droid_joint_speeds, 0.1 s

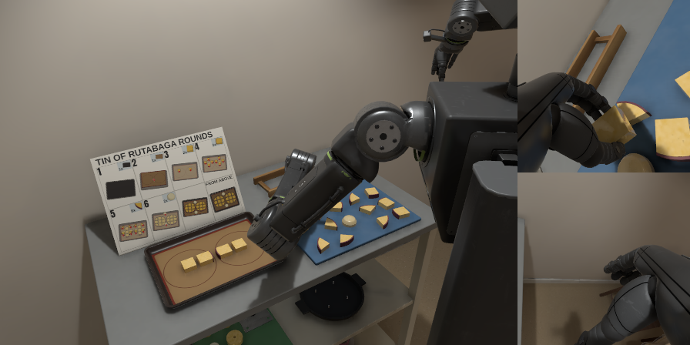R joints 123 13 -110 88 86 -69 77, 568 21 430, 0 0 -100, 100 0 0, 81, tips 13 -10 103, 18 89 104, 3 90 105, -11 90 102, -24 88 86. L joints -14 40 6 111 26 -61 23, 436 391 79, 1 0 -100, -98 -20 -1, 30, tips 13 -18 105, 20 -61 105, 5 -61 105, -8 -36 48, -18 -35 43. Torso joints 862. Base. Camera -582 280 781, 83 21 -51, 21 -98 -6

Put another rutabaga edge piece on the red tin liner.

[0.00, 0.00, 0.00, 0.00, 0.00, 0.00, 0.00, 0.00, 0.000, 0.000, 0.000, 0.000, 0.000, 0.000, 0.000, 0.000, 0.000, 0.000, 0.000, 0.000, 0.000, 0.000, 0.000, -0.68, 0.04, 0.61, 0.08, 0.19, 0.16, -0.04, 0.80, 0.000, 0.000, 0.000, 0.000, 0.000, 0.000, 0.000, 0.000, 0.000, 0.000, 0.000, 0.000, 0.000, 0.000, 0.000, 0.000, 0.000, 0.000, 0.00]
